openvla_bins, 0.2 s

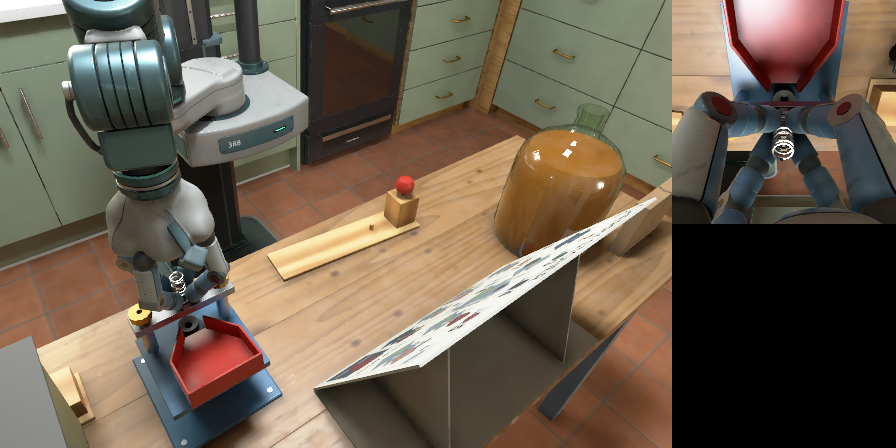R -191 78 569, -5 75 66, -99 -13 8, 12, tips 0 -16 155, 15 0 155, 0 15 155, -15 0 155. Base. Camera 1354, 5 -75 -66

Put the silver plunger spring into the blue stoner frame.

128 128 128 128 128 128 0 128 128 128 129 128 129 128 129 129 127 128 129 128 128 128
